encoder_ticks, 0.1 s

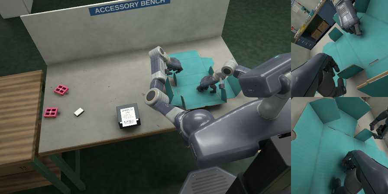R joints 32 56 -81 81 64 -65 -18, 507 -50 2, -6 -12 -99, 47 87 -13, 22, tips 16 22 106, 17 73 108, 6 44 74, -10 40 66, -21 39 59. L joints 15 72 -57 32 87 -76 -83, 659 117 65, 14 3 -99, -4 100 2, 8, tips 17 -30 106, 18 -64 108, 6 -43 74, -10 -40 66, -21 -39 59. Torso joints 544. Base. Camera -312 444 1172, 60 -8 -79, -22 -97 -6
2412,2690,1131,2974,2775,1313,1841,22,16,22,106,17,73,108,6,44,74,-10,40,66,-21,39,59,2217,2865,1401,2410,3033,1181,1099,8,17,-30,106,18,-64,108,6,-43,74,-10,-40,66,-21,-39,59,544,0,0,2048

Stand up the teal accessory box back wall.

2407,2687,1119,2961,2769,1303,1839,22,16,21,106,16,72,112,6,44,74,-10,40,66,-21,39,60,2213,2858,1402,2401,3031,1188,1090,4,17,-33,106,18,-59,108,6,-44,74,-10,-41,66,-22,-39,60,543,0,0,2048
